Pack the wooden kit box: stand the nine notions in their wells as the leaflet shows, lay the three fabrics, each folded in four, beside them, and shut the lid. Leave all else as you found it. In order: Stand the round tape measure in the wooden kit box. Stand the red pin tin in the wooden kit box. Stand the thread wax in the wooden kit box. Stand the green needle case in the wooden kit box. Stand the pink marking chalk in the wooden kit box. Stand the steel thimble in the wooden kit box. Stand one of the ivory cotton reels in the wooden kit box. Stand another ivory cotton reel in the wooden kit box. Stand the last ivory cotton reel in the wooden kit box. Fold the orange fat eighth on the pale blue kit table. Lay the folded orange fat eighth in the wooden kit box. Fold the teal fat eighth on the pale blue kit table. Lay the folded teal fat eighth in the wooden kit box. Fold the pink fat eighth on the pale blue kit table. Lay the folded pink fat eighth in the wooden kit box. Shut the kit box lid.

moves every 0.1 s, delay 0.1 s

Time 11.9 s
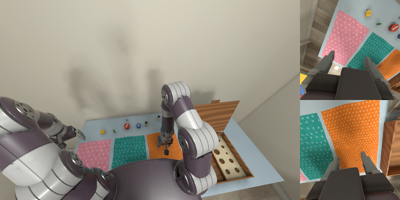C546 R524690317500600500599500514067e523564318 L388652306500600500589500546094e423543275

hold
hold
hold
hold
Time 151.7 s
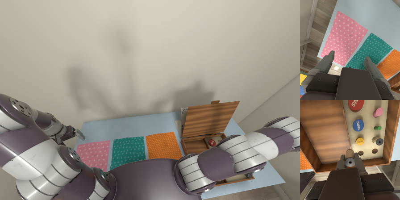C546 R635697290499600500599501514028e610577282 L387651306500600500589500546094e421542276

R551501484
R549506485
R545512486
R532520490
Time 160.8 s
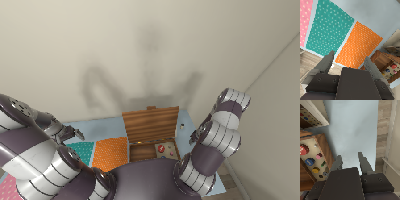C546 R586697324500600500599500514051e581571316 L388652306500600500589500546094e422542276

hold
hold
hold
hold
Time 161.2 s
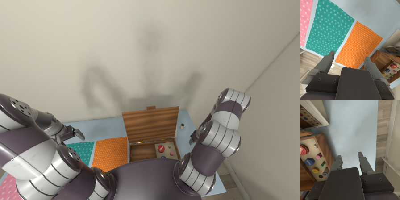C546 R585697324500600500599500514051e580572316 L387651306500600500589500546094e421542276

R498500511
R497501524
R497501538
R497502547
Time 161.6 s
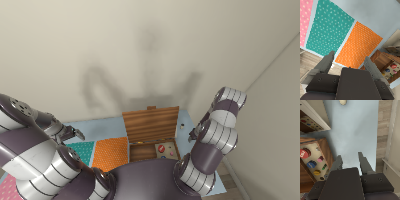C546 R584698333500600500599500514051e578573322 L388651306500600500589500546094e422542276

R496502552
R495503552
R495505548
R494508544
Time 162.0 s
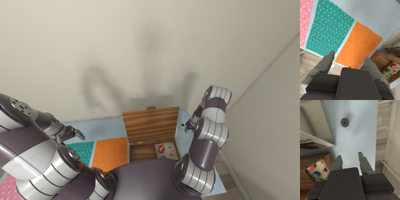C546 R583699354500600500599500513051e572579330 L388652306500600500589500546094e422542276

R494510541
R495512538
R496511528
R497507520
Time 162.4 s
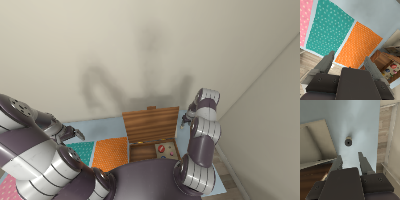C546 R580705371500600500599500514051e568588335 L388652305500600500589500546094e422542275

R499503510
hold
hold
hold
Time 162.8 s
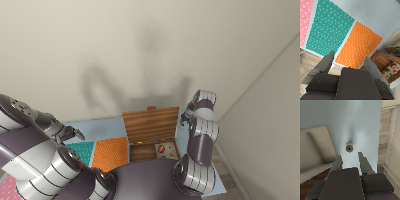C546 R580705372500600500599500514051e568590337 L388652305500600500589500546094e422542275

hold
hold
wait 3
R500507500
R500515502
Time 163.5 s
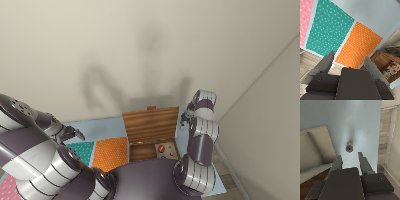C546 R580705373500600501599500514051e568591337 L388652306500600500589500546094e422542276

R500524504
R500528505500500500495
R499527503
R499522501
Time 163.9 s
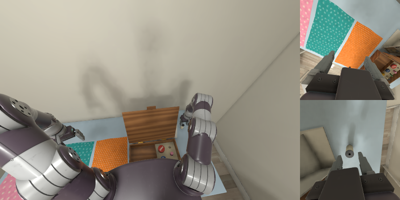C546 R580716374500600500599500514046e568602339 L388652306500600500589500546094e422542275

R500515500
R500510499
R500505498
R500501499500500499497
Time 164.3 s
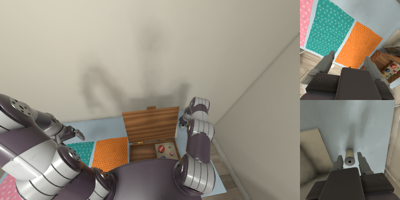C546 R580722375500600500599500514046e568606340 L388652305500600500589500546094e422542275

hold
R500499499500500500495
hold
R500499499500500500495
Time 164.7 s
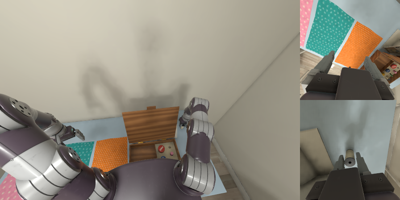C546 R580722375500600500599500513038e568606340 L388652305500600500589500546094e422542275

hold
R500499500500500500495
hold
R500499499500500500495
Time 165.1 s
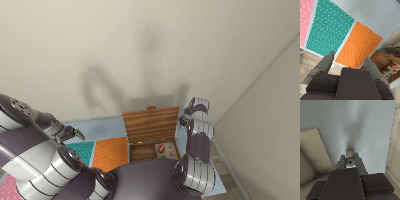C546 R580722375500600500599500513029e568607340 L388652305500600500589500546094e422542275

hold
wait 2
R501488498
R501475496
R502461493
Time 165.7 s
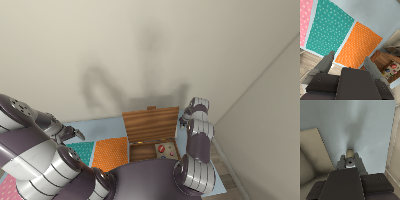C546 R580718374500600500599500513029e568602339 L388652305500600500589500546094e422542275

R502456488
R504457477500500501500
R506467465
R507477455
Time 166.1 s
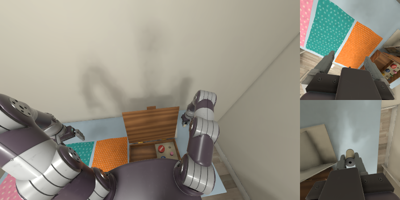C546 R582702366500600501599500513029e570584333 L388652305500600500589500546094e422542275

R507486449
R504491446
R500492447
R489492449
